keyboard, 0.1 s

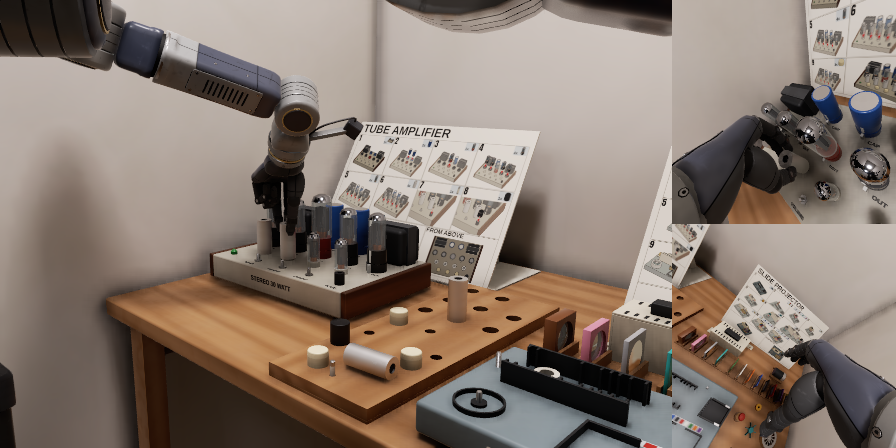R 402 10 485, 0 100 0, 69 0 73, 96, tips 15 -12 123, 21 106 124, 4 106 125, -13 107 122, -28 104 102. L -83 232 1045, 0 100 3, 34 3 -94, 19, tips 15 -28 124, 24 -62 126, 6 -62 126, -10 -43 56, -22 -41 51. Base. Camera 342, 0 22 98, 100 0 0

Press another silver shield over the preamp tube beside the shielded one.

L> f1 x15 thumb 1 -5 -3 index -1 3 -1 middle 0 1 -1
